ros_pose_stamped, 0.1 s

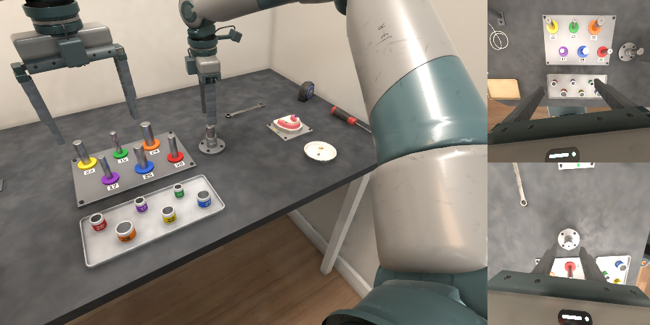R 692 -397 118, 0 1 -100, -94 34 0, 55. L 642 -120 222, 0 0 -100, 0 -100 0, 128. Camera 122 -56 497, 59 -48 -64, -63 -78 0
right_pose: {position: {x: 0.6925, y: -0.3966, z: 0.1184}, orientation: {x: -0.574, y: 0.819, z: 0.002, w: 0.003}}
right_gripper: {position: 0.0554}
left_pose: {position: {x: 0.6416, y: -0.1200, z: 0.2219}, orientation: {x: -1.000, y: -0.001, z: 0.001, w: 0.001}}
left_gripper: {position: 0.1280}

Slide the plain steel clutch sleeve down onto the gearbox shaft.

right_pose: {position: {x: 0.6925, y: -0.3968, z: 0.1708}, orientation: {x: -0.574, y: 0.819, z: 0.003, w: 0.001}}
left_pose: {position: {x: 0.6419, y: -0.1201, z: 0.2217}, orientation: {x: -1.000, y: -0.001, z: 0.000, w: 0.000}}
